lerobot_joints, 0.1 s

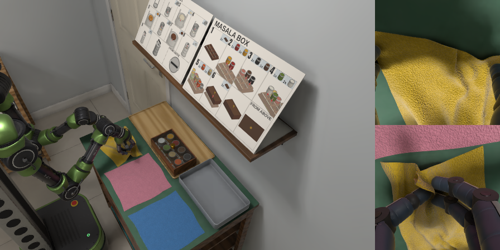R joints -15 9 121 -12 -93 -165, 514 -127 52, -3 0 -100, -100 7 3, 0, tips 0 -15 143, 12 2 143, -12 -3 145. L joints -28 1 124 -21 -85 -155, 473 61 21, 7 0 -100, 100 4 7, 126, tips 0 75 145, 12 -74 146, -12 -78 145. Torso joints 508. Base. Camera 228 -1177 1343, 38 58 -72, 84 -55 0
{"right_j1.pos": -15.1, "right_j2.pos": 8.8, "right_j3.pos": 121.5, "right_j4.pos": -12.0, "right_j5.pos": -93.2, "right_j6.pos": -165.5, "right_grip.pos": 0, "right_thumb_x.pos": 0.0, "right_thumb_y.pos": -15.4, "right_thumb_z.pos": 143.4, "right_index_x.pos": 11.5, "right_index_y.pos": 1.7, "right_index_z.pos": 143.5, "right_middle_x.pos": -11.5, "right_middle_y.pos": -2.9, "right_middle_z.pos": 144.8, "left_j1.pos": -28.3, "left_j2.pos": 0.6, "left_j3.pos": 123.9, "left_j4.pos": -21.1, "left_j5.pos": -84.8, "left_j6.pos": -154.9, "left_grip.pos": 100, "left_thumb_x.pos": 0.0, "left_thumb_y.pos": 75.0, "left_thumb_z.pos": 145.5, "left_index_x.pos": 11.5, "left_index_y.pos": -74.4, "left_index_z.pos": 146.2, "left_middle_x.pos": -11.5, "left_middle_y.pos": -78.1, "left_middle_z.pos": 144.9, "t1.pos": 508.5, "forward.pos": 0.0, "left.pos": 0.0, "turn_left.pos": 0.0}

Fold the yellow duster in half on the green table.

{"right_j1.pos": -15.1, "right_j2.pos": 8.8, "right_j3.pos": 121.4, "right_j4.pos": -12.0, "right_j5.pos": -93.2, "right_j6.pos": -165.5, "right_grip.pos": 0, "right_thumb_x.pos": 0.0, "right_thumb_y.pos": -9.3, "right_thumb_z.pos": 140.9, "right_index_x.pos": 11.5, "right_index_y.pos": -0.7, "right_index_z.pos": 142.4, "right_middle_x.pos": -11.5, "right_middle_y.pos": -9.4, "right_middle_z.pos": 141.6, "left_j1.pos": -28.4, "left_j2.pos": 0.7, "left_j3.pos": 124.5, "left_j4.pos": -21.2, "left_j5.pos": -85.2, "left_j6.pos": -155.2, "left_grip.pos": 92, "left_thumb_x.pos": 0.0, "left_thumb_y.pos": 65.0, "left_thumb_z.pos": 145.5, "left_index_x.pos": 11.5, "left_index_y.pos": -63.4, "left_index_z.pos": 146.2, "left_middle_x.pos": -11.5, "left_middle_y.pos": -64.5, "left_middle_z.pos": 146.4, "t1.pos": 508.4, "forward.pos": 0.1, "left.pos": -0.1, "turn_left.pos": 0.0}
